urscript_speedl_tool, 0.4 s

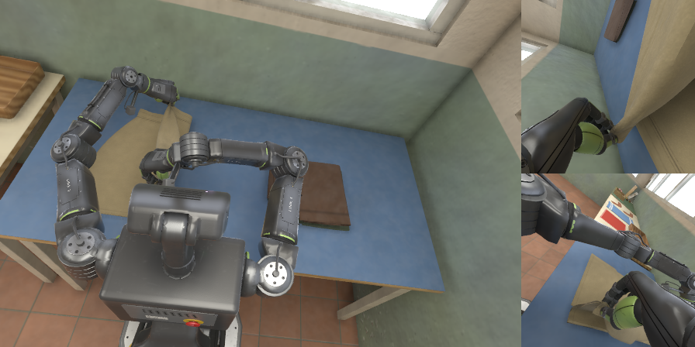R -154 786 484, 0 100 0, -96 0 28, 0, tips 14 41 124, 19 57 125, 6 55 126, -13 50 121, -28 52 109. L -190 874 908, 8 85 52, -100 8 3, 0, tips 17 -38 125, 22 -54 127, 3 -50 127, -12 -47 122, -28 -49 109. Base. Camera 983, 15 81 57, 98 -18 0

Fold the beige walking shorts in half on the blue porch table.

speedl(in_tool([0.000, 0.002, 0.000, 0.01, 0.00, 0.00]), a=5) # right
rq_move(255) # right
set_thumb([0.000, 0.000, 0.000]) # right
set_index([0.000, 0.000, 0.000]) # right
set_middle([0.000, 0.000, 0.000]) # right
set_ring([0.000, 0.000, 0.000]) # right
set_little([0.000, 0.000, 0.000]) # right
speedl(in_tool([0.000, 0.002, 0.000, 0.00, 0.00, 0.00]), a=5) # left
rq_move(255) # left
set_thumb([0.000, 0.000, 0.000]) # left
set_index([0.000, 0.000, 0.000]) # left
set_middle([0.000, 0.000, 0.000]) # left
set_ring([0.000, 0.000, 0.000]) # left
set_little([0.000, 0.000, 0.000]) # left
set_base([0.000, 0.001, 0.001])
